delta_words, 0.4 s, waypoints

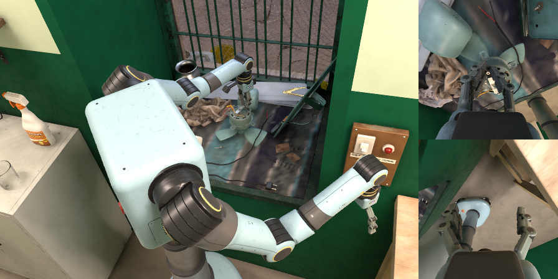R 325 1094 636, 0 100 0, 43 0 -90, 104. L 22 1200 1305, 1 100 1, 43 0 -90, 9. Camera 1342, -9 73 67, 99 12 0

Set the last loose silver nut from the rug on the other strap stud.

R right 0 L down 3 cw 4 close 2
